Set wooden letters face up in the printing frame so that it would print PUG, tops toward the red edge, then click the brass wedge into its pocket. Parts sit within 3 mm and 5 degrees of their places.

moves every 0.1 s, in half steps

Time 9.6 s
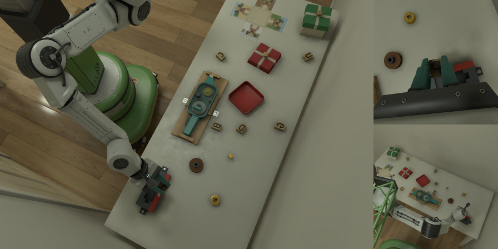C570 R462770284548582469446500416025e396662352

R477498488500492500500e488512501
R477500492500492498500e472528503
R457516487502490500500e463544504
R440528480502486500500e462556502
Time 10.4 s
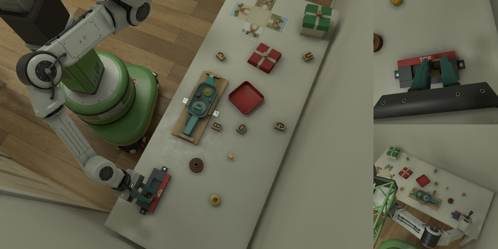C570 R448777279551582475456500410025e387677352

Re500500500
hold
hold
R500502498500500502500
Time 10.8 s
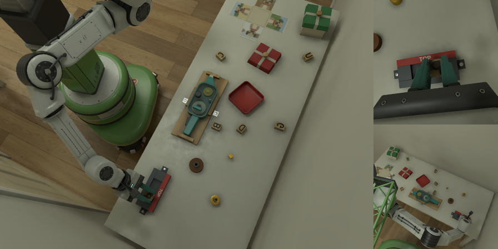C570 R448777279551582475456500410025e387677352

R502506498e500510496
R502508498e496516498
R500510500e494518499
R500512500e496514500
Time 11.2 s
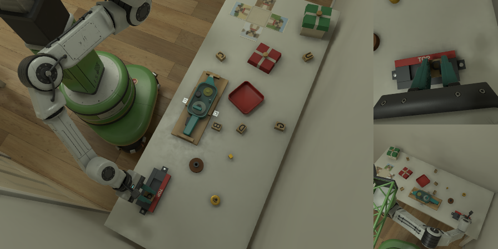C570 R448779279551583475456499410025e387679352

R500512500e496518498
R500514500e496520498
R500516500e496520498
Re498514498
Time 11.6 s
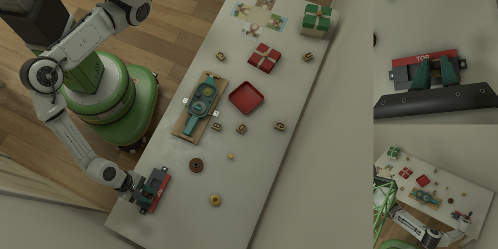C570 R448782279551583475456500410025e386683352

R502502500500500500500
hold
hold
R502500500500500500510
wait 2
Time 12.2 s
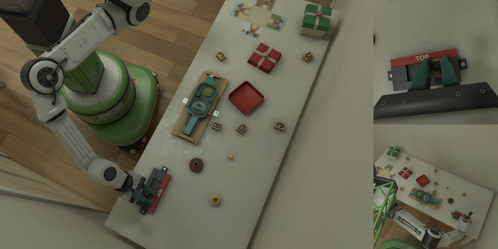C570 R448782279550583475456499410026e386683352

hold
hold
hold
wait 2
R500484500
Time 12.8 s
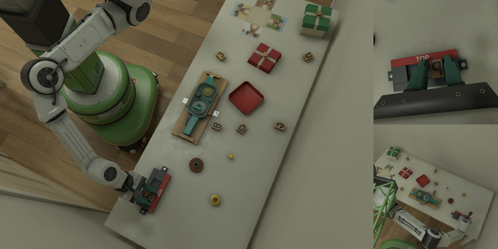C570 R449782279550583475456500410035e386683352

R504470502e491490509
R525458515e491484511
R549456527e501474506
R576466540e514470497
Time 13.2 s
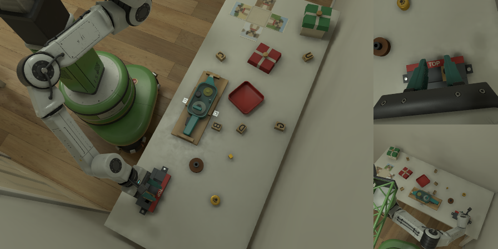C570 R454775282550583475456499410035e385679353

R591484550500498498510
R599494553
R599498553
R599498553
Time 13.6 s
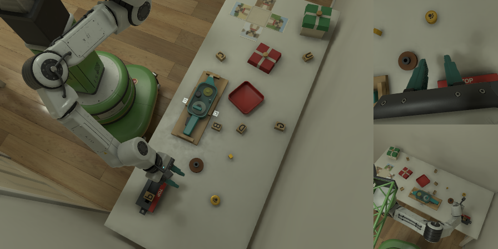C570 R477773294551582475457500410040e394673349

R599500555500498500500
R599500555
R599500553
R597498552500498500500
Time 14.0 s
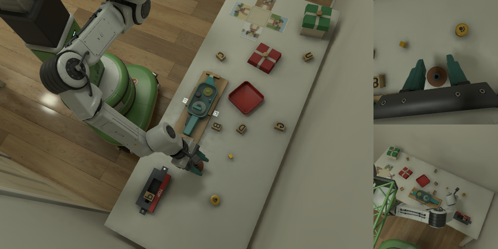C570 R498773306551582476458500409045e411666344

R599500555
R599498553e596480488
R599498553e587490491
R595500552500498500500e583496495
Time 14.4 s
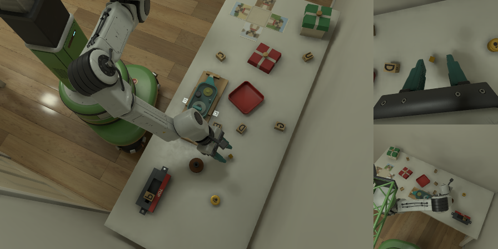C570 R520773317552582476458500409045e432662341

R599500553e583502497
R599498553e579510496
R599498555e573516498
R597500554e571524497
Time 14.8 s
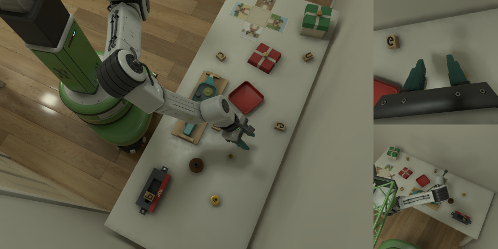C570 R541773328552582477459500409045e449663340

R597500554e568530499
R599498553498498498500e566536499
R597502552e562546499
R591506550e555560496
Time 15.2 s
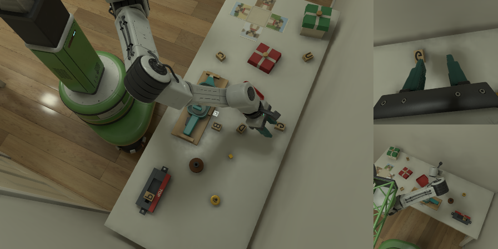C570 R562773340553582477460500408045e464671340

R582514545500500500500e549572495
R555520528e529570493
R527524513
R508514505
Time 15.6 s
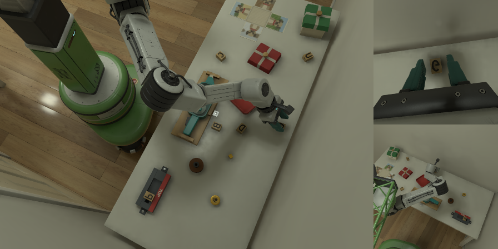C570 R572777345552582477460500408045e471684339

hold
R500500500
hold
R500502500
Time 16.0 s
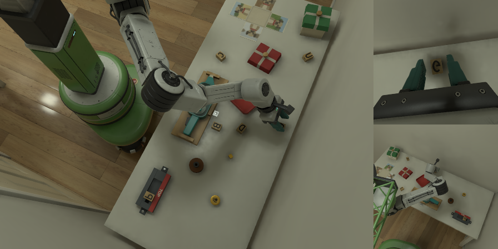C570 R572778345553582477460500408045e471685339

R504514500500498500500
R508526499500496500500
R506532501500496500500
R502528500
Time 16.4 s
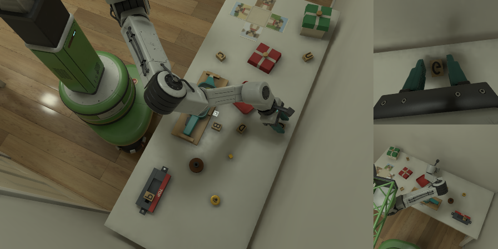C570 R573783345553582478462500407045e472689339

R500518500
hold
hold
R500498500500500500460
R500498500500500500460
